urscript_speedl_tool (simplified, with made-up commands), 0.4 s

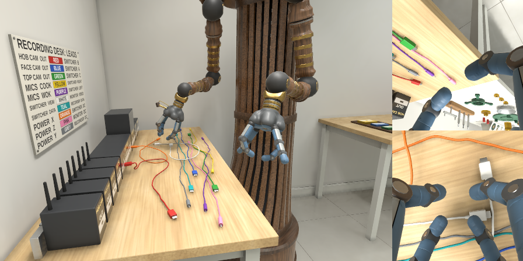R -189 357 1305, -43 90 -6, 70 38 60, 51, tips 0 -36 179, 36 0 179, 0 35 179, -36 0 179. L 207 307 770, -30 91 -30, 91 37 19, 33, tips 0 26 163, 143 0 160, 0 -26 163, -144 0 159. Base. Camera 436, -1 25 97, 100 3 0

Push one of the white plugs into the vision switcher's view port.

right: speedl(in_tool([0.135, 0.012, 0.061, -0.18, -0.12, -0.50]), a=5)
right: rq_move(188)
right: set_thumb([0.000, 0.000, 0.000])
right: set_index([0.000, 0.000, 0.000])
right: set_middle([0.000, 0.000, 0.000])
right: set_ring([0.000, 0.000, 0.000])
left: speedl(in_tool([0.001, -0.002, 0.000, 0.00, 0.00, 0.00]), a=5)
left: rq_move(212)
left: set_thumb([0.000, 0.000, 0.000])
left: set_index([0.000, 0.000, 0.000])
left: set_middle([0.000, 0.000, 0.000])
left: set_ring([0.000, 0.000, 0.000])
set_base([0.000, 0.000, 0.000])
